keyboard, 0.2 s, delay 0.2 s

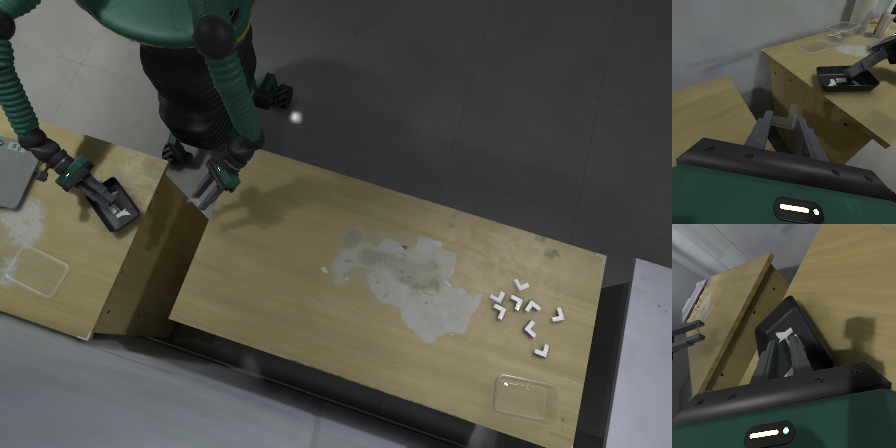R -697 1393 443, 64 54 -54, -76 50 -41, 20. L -396 1340 427, -66 51 -55, -52 22 83, 37. Base. Camera 2178, 1 97 26, 100 -1 0

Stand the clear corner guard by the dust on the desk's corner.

R> a10 r29 w9 L> d40 f2 w27 i6 q7 l2 x10
